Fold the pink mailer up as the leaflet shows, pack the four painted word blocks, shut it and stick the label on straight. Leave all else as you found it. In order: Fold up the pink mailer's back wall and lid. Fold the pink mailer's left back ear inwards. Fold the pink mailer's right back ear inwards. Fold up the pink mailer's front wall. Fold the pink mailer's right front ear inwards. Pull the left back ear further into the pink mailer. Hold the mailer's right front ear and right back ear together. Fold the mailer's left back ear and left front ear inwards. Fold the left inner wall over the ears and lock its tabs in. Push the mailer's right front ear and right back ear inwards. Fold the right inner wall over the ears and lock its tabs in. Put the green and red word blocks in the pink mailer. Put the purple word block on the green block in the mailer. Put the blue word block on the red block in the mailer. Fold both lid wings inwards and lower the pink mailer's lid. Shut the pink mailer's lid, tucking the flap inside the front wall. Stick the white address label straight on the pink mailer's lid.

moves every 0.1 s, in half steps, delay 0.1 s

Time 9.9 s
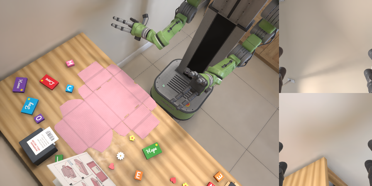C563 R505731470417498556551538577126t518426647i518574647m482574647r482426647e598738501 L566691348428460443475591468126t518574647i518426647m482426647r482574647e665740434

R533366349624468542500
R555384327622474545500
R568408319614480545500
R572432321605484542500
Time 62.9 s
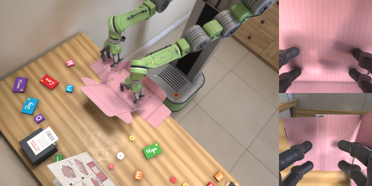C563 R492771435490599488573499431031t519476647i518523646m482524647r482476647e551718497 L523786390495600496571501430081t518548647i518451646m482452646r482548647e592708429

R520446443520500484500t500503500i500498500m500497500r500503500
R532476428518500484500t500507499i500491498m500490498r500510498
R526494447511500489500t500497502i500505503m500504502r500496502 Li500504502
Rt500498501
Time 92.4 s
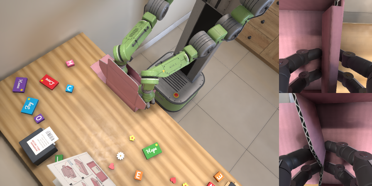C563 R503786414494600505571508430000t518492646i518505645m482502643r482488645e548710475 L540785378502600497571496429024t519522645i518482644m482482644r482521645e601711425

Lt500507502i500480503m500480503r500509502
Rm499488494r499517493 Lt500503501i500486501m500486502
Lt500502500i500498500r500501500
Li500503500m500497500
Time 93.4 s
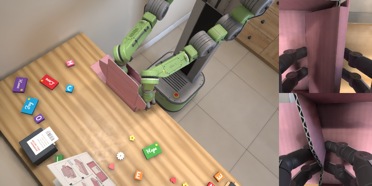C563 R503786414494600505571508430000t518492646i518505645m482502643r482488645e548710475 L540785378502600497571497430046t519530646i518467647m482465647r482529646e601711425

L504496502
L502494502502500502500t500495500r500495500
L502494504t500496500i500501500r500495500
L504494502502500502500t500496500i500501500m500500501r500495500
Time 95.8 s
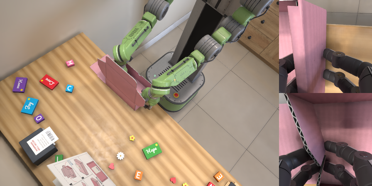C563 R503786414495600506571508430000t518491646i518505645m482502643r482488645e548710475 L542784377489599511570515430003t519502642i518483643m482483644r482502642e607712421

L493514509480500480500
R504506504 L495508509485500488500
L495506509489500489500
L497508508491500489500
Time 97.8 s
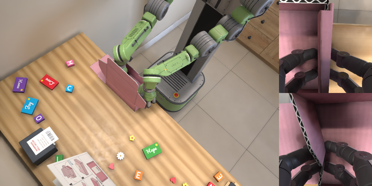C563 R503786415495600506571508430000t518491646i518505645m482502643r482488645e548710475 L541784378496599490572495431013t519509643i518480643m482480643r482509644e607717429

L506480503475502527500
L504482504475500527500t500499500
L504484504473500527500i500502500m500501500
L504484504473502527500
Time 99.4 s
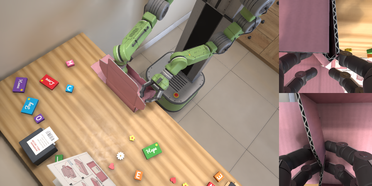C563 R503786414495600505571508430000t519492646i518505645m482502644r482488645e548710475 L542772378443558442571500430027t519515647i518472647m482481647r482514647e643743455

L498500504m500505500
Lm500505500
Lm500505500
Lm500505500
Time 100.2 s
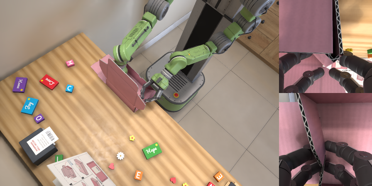C563 R503786414495600505571508430000t519492646i518505645m482502644r482488645e548710475 L541772378443558442571500430028t519516647i518472647m482494647r482514647e643743455

Lt500487495i500517495m500515492r500483493
L500498502t500484493i500521493m500517490r500480491
L502496504t500484493i500519493m500517490r500482491
L503494506t500486493i500515495m500518489r500481490
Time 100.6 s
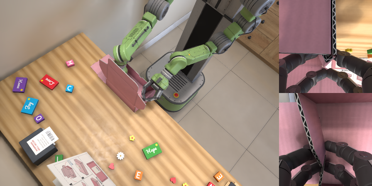C563 R503786414495600506571508430000t519491646i518505645m482502644r482488645e548710475 L542772378443558442571500430008t519509644i518485643m482497644r482508645e643743456

Lt500485493i500515495m500521487r500478488
Lt500485492i500517492m500524484r500475485
Lt500483491i500519491m500526482r500472483
Li500520490r500472482
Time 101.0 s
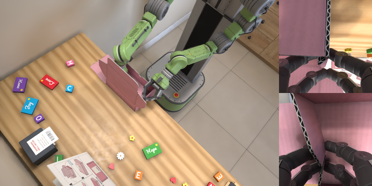C563 R503786414495600506571508430000t519491646i518505645m482502644r482488645e548710475 L542772379443558442571500430004t518507644i518487643m482498644r482508644e643743456

L498500502t500481490i500522490m500529481r500470482
L498504502
L496508502
L496508502i500522489
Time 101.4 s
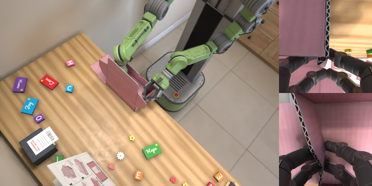C563 R503786414495600506571508430000t519491646i518505645m482502644r482488645e548710475 L542773378443558442571500430003t518506644i518487643m482498644r482507645e643743456

L496508502
L496512504
L496514504
hold
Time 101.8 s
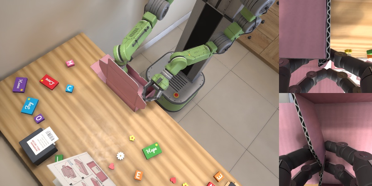C563 R503786414494600505571508430000t519491646i518505645m482502644r482488645e548710475 L542773378443557441571500430003t518506644i518487643m482498644r482507645e643743456

hold
L498516502
L498520502
L498524504
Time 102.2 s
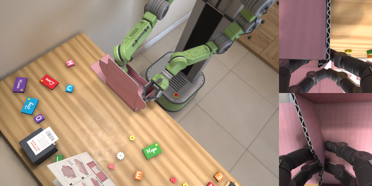C563 R503786415494600505571508430000t519491646i518505645m482502644r482488645e548710475 L542773378442557441571500430003t518506644i518487643m482498644r482507645e643743456

L498526504
L498530504t501482490i500522488
L498532504
hold
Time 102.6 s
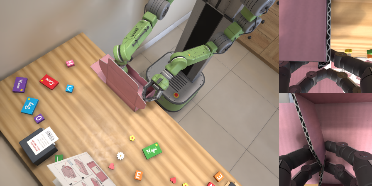C563 R503786415494600505571508430000t519491646i518505645m482502644r482488645e548710475 L542773378442556441571500430002t517506644i518488643m482498644r482507645e643743456

L498532502
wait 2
L498528504
L496522504
L497518506
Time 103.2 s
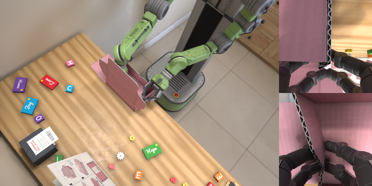C563 R503786415494600505571508430000t519491646i518505645m482502644r482488645e548710475 L542773378442556441571500430002t517506644i518488643m482498644r482507645e643743456

L497512506
L495508507
L495504509
L495502509
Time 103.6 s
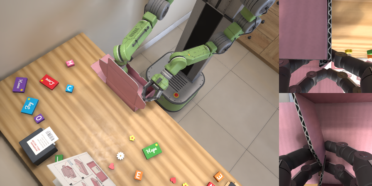C563 R503786415495600506571508430000t519491646i518505645m482502644r482488645e548710475 L541773379443557441571499430002t518507644i518488643m482498644r482507645e643743456

hold
hold
L497508506
L497512506
L497516506
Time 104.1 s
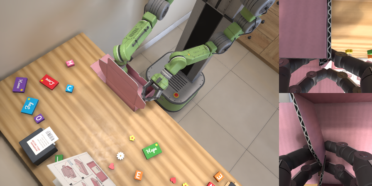C563 R503786415495600506571508430000t519491646i518505645m482502644r482488645e548710475 L541773379443557441571499430002t518507644i518488643m482498644r482507645e643743456

L497520506
L497524506
L497526506
L497528506
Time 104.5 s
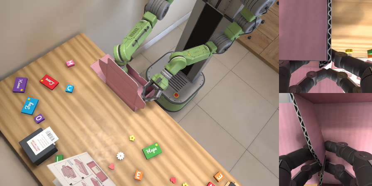C563 R503786415494600505571508430000t519491646i518505645m482502644r482488645e548710475 L541773379442556441571500430002t518507644i518488643m482498644r482507645e643743456

hold
hold
L498520504t500490495i500511495m500516491r500483492
L500514502t500499500i500501500m500501500r500499500
L500508502t500501500i500499500m500499500r500501500
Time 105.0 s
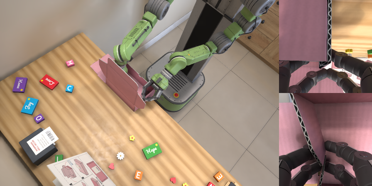C563 R503786415494600506571508430000t519491646i518505645m482502644r482488645e548710475 L541773379442557441571500430004t517508644i518487643m482498644r482509645e643743456

L500502502t500501500i500499500m500498500r500501499
L502494500t500501500i500499500m500497500r500500499
L504490498502500498500t500502499i500499499m500496500r500500499
L502492496509500491500t501507500i500493501m500488501r500506500
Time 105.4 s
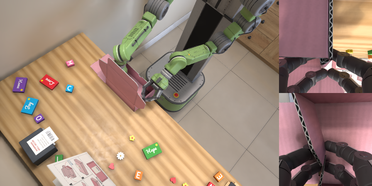C563 R503786415495600505571508430000t519491646i518505645m482502644r482488645e548710475 L541772379443559443571500430014t517512644i518482644m482495644r482511645e643743456

L500496496518500482500t501509501i500491502m500486502r500508501
L500500498524500477500t501508502i500490503m500488502
L500502498525500475500t500503501i500491502r500504501
L500504496525500475500t500501501i500494502
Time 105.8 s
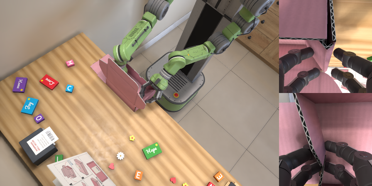C563 R503786415495600506571508430000t519491646i518505645m482502644r482488645e548710475 L542773378452574452571500430032t518520646i518472646m482482646r482518646e635738450

L498504496523500475500
L498502496523500475500
L500502498525500475500i500501500m500499500r500501500
L500502496526500477500i500502500
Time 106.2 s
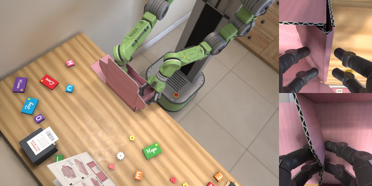C563 R503786415495600506571508430000t519491646i518505645m482502644r482488645e548710475 L542774378469589468571500430036t518520647i518468648m482481646r482519646e625730443

L500502496524500477500t500497500i500501499m500502500r500498500
L500500498522500481500t500495500m500504500r500496500
L500500500521500488500t500495500i500501499m500499500r500496500
L502502502519502490500t500495500i500501500m500499500r500496500
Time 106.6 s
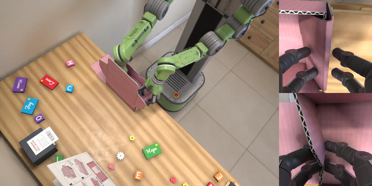C563 R503786415495600505571508430000t519491646i518505645m482502644r482488645e548710475 L541774378479596483571503430030t518515647i518469647m482480646r482516646e617722435

L502502502519502492500t500495500r500496500
L500500502519500492500t500495500r500496500
L500498500519500492500t500497500r500496500
L498498500519502492500t500500499r500496500
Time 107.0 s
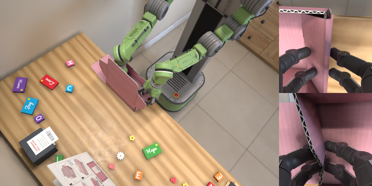C563 R503786414495600506571508430000t519491646i518505645m482502644r482488645e548710475 L542774378484599494571507430026t518512647i518470647m482479646r482512646e612716429

L498500502517502492500t500500499r500498500
L498508504509500491500t500489496i500514497m500513496r500488495
L498514504501500492500t500479491i500528491m500525490r500475487
L498518504497500490500t500474486i500535485m500534483r500468480
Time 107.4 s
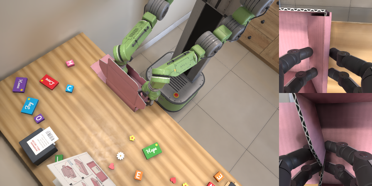C563 R503786414495600506571508430000t519491646i518505645m482502644r482488645e548710475 L542776378490600501571508430008t518507645i518483644m482483645r482506644e608712425

L497520506495500491500t500480489i500523489m500532483r500474484
L497524508495500491500t500483490r500477486
L497530508495500491500i500520491r500478487
L497536508497498490500m500528485r500476486
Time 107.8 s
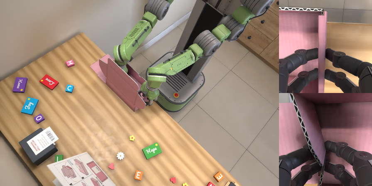C563 R503786415494600505571508430000t519491646i518505645m482502644r482488645e548710475 L542776378497600497571500430002t518504644i518486642m482486644r482504642e605710426

L497544508497498490500i500520491
L497550508497500488500
L497558508497500488500
L497564508499498488500
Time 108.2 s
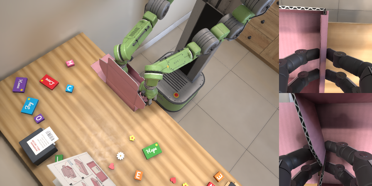C563 R504786415494600505571508430000t519491646i518505645m482502644r482488646e548710475 L541777378502600493571493430002t518505643i518487641m482486642r482504641e602709425

L499570508499498488500
L501570508501498490500
Lt500481490i500517494m500525489r500475487
R495508493 L493508493502500500500
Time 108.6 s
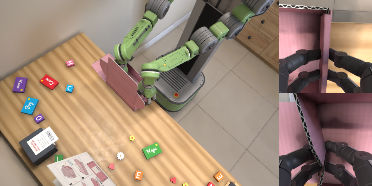C563 R504786416494600505570508429000t519492646i518505645m482502644r482488646e548710475 L541777378505599491570490430002t518506644i518488640m482488641r482506641e600708426

Rt500513494i500480489m500489495r500518492
R496506496500500500500
hold
L503512506
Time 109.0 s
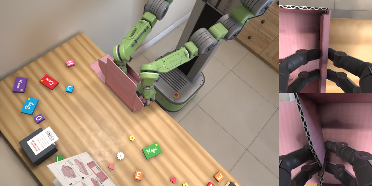C563 R502786415494600505570508429000t518491646i518505645m482503644r482489645e548710475 L540777377505600492570491429002t518506644i518487641m482487642r482505643e600707425

hold
L502514504500498498500
L501520506497500494500
L501524506495500491500
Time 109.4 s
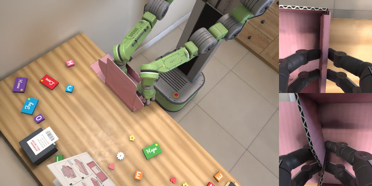C563 R503786415494600505570508429000t518491646i518505645m482503644r482489645e548710475 L540777377507599490569488429002t518506644i518487641m482487642r482506643e600707426

L501530506493500489500
Re500498498 L503534506495500489500e484512504
Rm500488494r500517492 L503538506495500489500
L502542504497500490500
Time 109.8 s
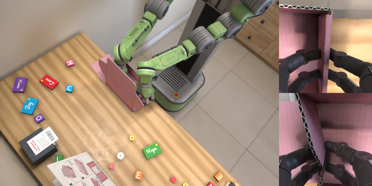C563 R503786415494600505570508429000t518491646i518505645m482503644r482489645e548710475 L539777377513598484568480429002t518507645i518488640m482488641r482506643e597707426

hold
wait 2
L505544506t500481490i500514496m500522492r500475487
L505548506504500498500t500484492i500510498m500518494r500479490
L503550506t500486493i500507499m500515496r500482492
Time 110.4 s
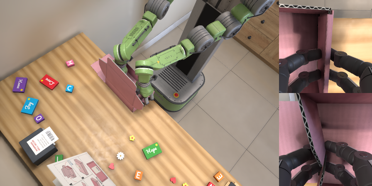C563 R503786415494600505570508429000t518491646i518505645m482503644r482488645e548710475 L539777377513598484567480429002t518507645i518489640m482488641r482507643e596707427

L503552506504500498500t500488494i500504500m500513497r500484493
L505552506i500502500m500511498r500485493
Lt500489495i500502501m500509499r500485494
Li500501501r500486495
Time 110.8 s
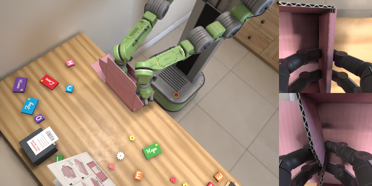C563 R503786415494600505570508429000t519491646i518505645m482503644r482489645e548710475 L539780377513598485567480428003t518508645i518488641m482489641r482508644e596708426

Lt500490496m500508499r500487495
Li500501500
hold
R502506500 Lt500492496i500499500m500507499r500489495
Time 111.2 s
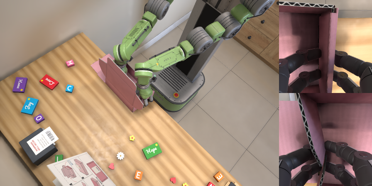C563 R503786415494600505570508429000t519491646i518505645m482503644r482489645e548710475 L539781377513598485567480428004t518508645i518487642m482488642r482508644e596708426

Lt500494497i500497501m500504500r500492497
Lt500495498i500496502m500502501r500493498
L503522508i500495502m500501501r500495498
Lt500496499r500495499
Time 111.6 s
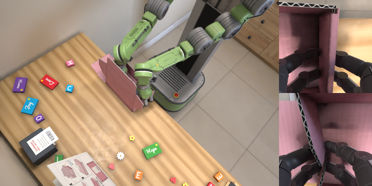C563 R503786415494600505570508429000t519491646i518505645m482503644r482489645e548710475 L539783377514598485567480428008t518508645i518483644m482486644r482508644e596709426

Lt500497499i500496501r500496499
Lr500497499
Lt500498499m500502500
hold
Li500499500m500501500
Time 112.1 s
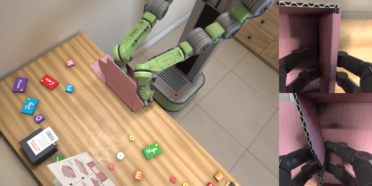C563 R502786414494600505570508429000t519491646i518505645m482503644r482489645e548710475 L539783377514598485567480428013t518508645i518479645m482486644r482509645e596709427

R506506503494500505500
R506508503489500511500 Li500499500r500497499
R506508503485500514500
R506508503485500514500i500481490m500487493
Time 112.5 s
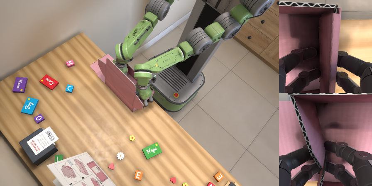C563 R503786415488599499570508429000t519491646i518505645m482503644r482488646e552715480 L539783377514598485567480428014t518508645i518478645m482486644r482509645e596709427

R506510503489500509500
hold
hold
R504512502502500500500
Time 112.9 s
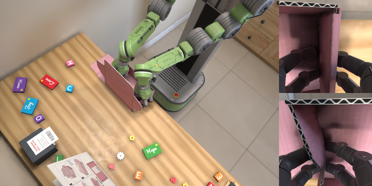C563 R503785415484599496570508429000t519491646i518505645m482503644r482488646e554718483 L539783377514598485567480428014t518508645i518478645m482486644r482509645e596709427

R504512502504500498500
R504512502504500496500
R504510502502500496500
hold
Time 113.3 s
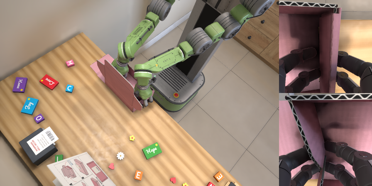C563 R503786415487599499570508429000t519491646i518505645m482502644r482488646e552716480 L539783377514598485567480428014t518508645i518478645m482486644r482509645e596709427

R504510502500500498500
hold
Lt500498500
Lt500497499i500502499m500504498r500495498
Lt500491496i500510497m500512495r500488494
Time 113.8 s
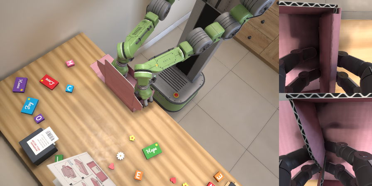C563 R503786415487599499570508429000t519491646i518505645m482502644r482488645e552715480 L539783377514598485567480428013t518508646i518479644m482487644r482509645e596709427

L502506504t500486493i500517494m500519491r500480490
L500510504
L501516506500498502500i500509497
L501522506i500508497
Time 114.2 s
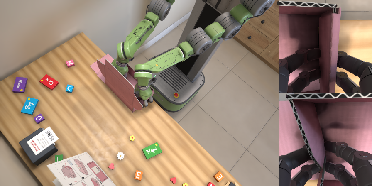C563 R503786415487599499570508429000t519491646i518505645m482502644r482488646e552715480 L540784377513598485567480429004t518507645i518487642m482488643r482507644e596709427

L501528506
L501534506502498500500t500487493i500508497m500516494
R504510502 L503540508502496500500
Rt499514494i501482490m501487493r501517492
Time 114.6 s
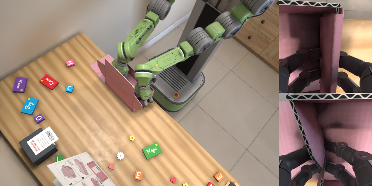C563 R503786415487599499570508429000t518491646i518505645m482502644r482488646e552715480 L539785377513598485568481429003t518508645i518489641m482489642r482508644e595709426

L503538506502498498500
hold
hold
L505534506
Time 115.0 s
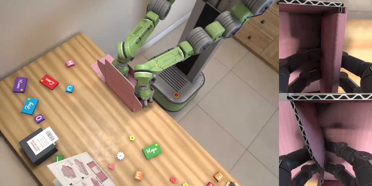C563 R503786415487599499570508429000t518491646i518505645m482502644r482488646e552715480 L539785377513598485568480429003t518508645i518489640m482489641r482508644e595709426

hold
hold
L503538508500498498500t500483491i500510497m500517494r500477488
L503540508500498496500t500479489i500515495m500522491r500472484
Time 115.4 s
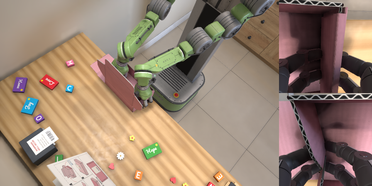C563 R503786415487599499569508429000t518491646i518505645m482502644r482488646e552715480 L539785377513598484568480429003t519508645i518489640m482489641r482508644e595709426

L503542508500498496500t500478488i500515494m500523490r500471483
L503546508499498494500
L503548508499498494500
L503550508499500494500
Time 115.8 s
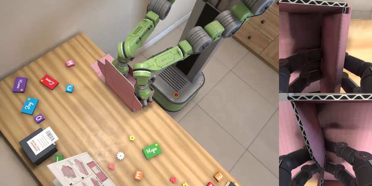C563 R503786415487599498569508428000t518492646i518505645m482502644r482488646e552715480 L539785378516597482567476430002t519509645i518490640m482490641r482508644e593708426

hold
L505550507502498498500
hold
hold
